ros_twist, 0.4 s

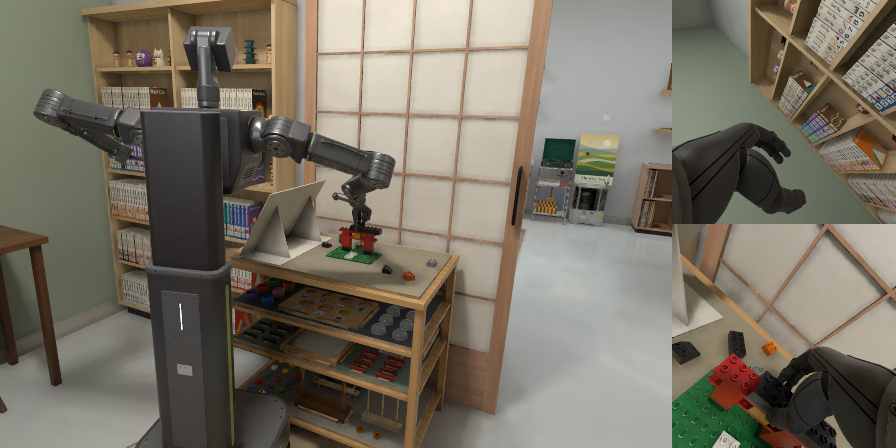R 510 -388 126, 1 1 -100, 97 -26 1, 26, tips 12 19 104, 19 57 105, 5 58 105, -8 36 47, -18 35 43. L 441 600 346, 54 45 -71, -54 -45 -71, 41, tips 13 -12 104, 20 -66 105, 5 -66 105, -8 -33 55, -18 -33 50. Base. Camera -1158 -622 578, 95 19 -25, 20 -98 3

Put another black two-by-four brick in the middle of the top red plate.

right_twist: {linear: {x: 0.000, y: 0.000, z: 0.000}, angular: {x: 0.00, y: 0.00, z: 0.00}}
right_gripper: {position: 0.034}
right_thumb: {thumb_x: -0.003, thumb_y: -0.049, thumb_z: 0.008}
right_index: {index_x: 0.003, index_y: 0.028, index_z: 0.006}
right_middle: {middle_x: 0.000, middle_y: 0.025, middle_z: 0.006}
right_ring: {ring_x: 0.000, ring_y: 0.000, ring_z: 0.000}
right_little: {little_x: 0.000, little_y: 0.000, little_z: 0.000}
left_twist: {linear: {x: -0.001, y: 0.000, z: 0.001}, angular: {x: 0.00, y: 0.00, z: 0.00}}
left_gripper: {position: 0.041}
left_thumb: {thumb_x: 0.000, thumb_y: 0.000, thumb_z: 0.000}
left_index: {index_x: 0.000, index_y: 0.000, index_z: 0.000}
left_middle: {middle_x: 0.000, middle_y: 0.000, middle_z: 0.000}
left_ring: {ring_x: 0.000, ring_y: 0.000, ring_z: 0.000}
left_little: {little_x: 0.000, little_y: 0.000, little_z: 0.000}
cmd_vel: {linear: {x: 0.000, y: 0.000}, angular: {z: 0.000}}
